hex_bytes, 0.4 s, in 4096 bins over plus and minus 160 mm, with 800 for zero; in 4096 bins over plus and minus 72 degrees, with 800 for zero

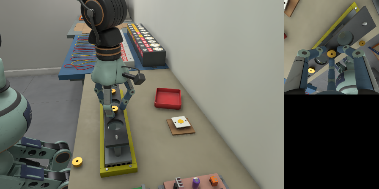R -76 311 434, 1 100 -1, -91 0 -42, 33, tips 0 -25 147, 22 13 146, -21 12 146. Base. Camera 414, 1 52 85, 100 -1 0

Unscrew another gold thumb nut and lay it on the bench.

8038048017F5804BECDBE8008738017B97D18018517D5802800800800
